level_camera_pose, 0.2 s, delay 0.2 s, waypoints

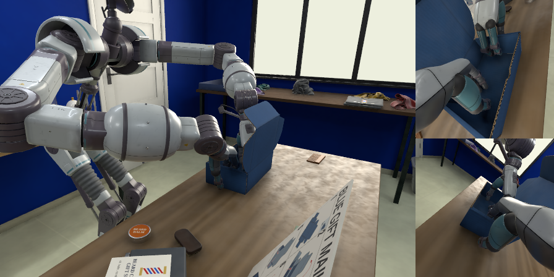R 59 429 804, 7 99 10, 54 -13 83, 30, tips 21 33 153, 30 83 154, 5 83 154. L 147 434 954, -4 99 14, -22 -15 97, 29, tips 22 -33 153, 30 -83 155, 5 -83 155. Base. Camera 461, 0 33 94, 100 -1 0
R515607451507599510554487583030t500500500i500500500m500500500 L537609488496599514478485597029t500500500i500500500m500500500 B500500500

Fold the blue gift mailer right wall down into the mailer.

R515591451502600502554497584030i500501500 L537611489496599517479483596035i500489502m501499501
